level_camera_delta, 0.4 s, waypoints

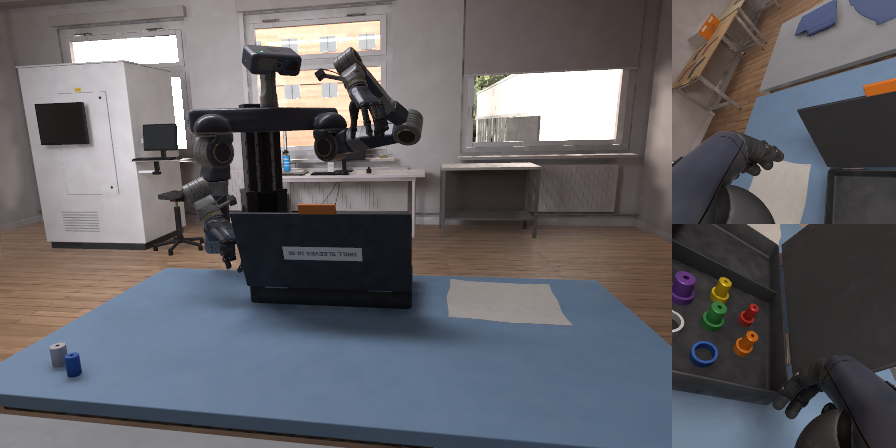R -296 376 1221, 1 100 -1, 83 -1 -56, 37, tips 15 21 125, 24 73 125, 6 73 126, -10 40 66, -21 39 59. L 73 26 1279, 0 100 0, -41 0 91, 96, tips 15 12 123, 21 -106 124, 4 -106 125, -13 -107 122, -28 -104 102. Base. Camera 470, -1 21 98, 100 3 0

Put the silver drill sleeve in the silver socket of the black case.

R409501461501507500500t500500500m500500500r500500500l501500500 L499500500500500500500 B500500500
